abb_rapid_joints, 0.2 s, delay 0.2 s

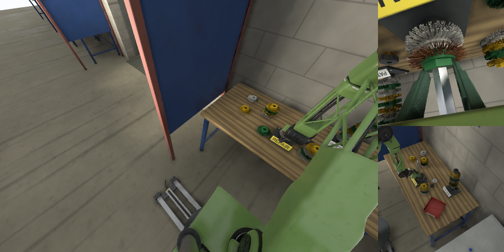R joints -6 47 134 10 -51 0, 821 48 94, 77 -5 -63, 6 100 0, 41. Torso joints 629. Base. Camera -5 244 801, 44 40 -81, 67 -74 0
MoveAbsJ [-6.0,46.9,133.7,9.5,-51.4,-0.1], vmax, fine, tool0;
g_MoveTo 40.8;
Set_torso [629.2];
Set_base [0.0,0.0,0.0];

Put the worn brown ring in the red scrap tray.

MoveAbsJ [-6.0,41.7,133.8,10.4,-46.4,-1.3], vmax, fine, tool0;
g_MoveTo 34.9;
Set_base [-0.1,-0.2,0.0];
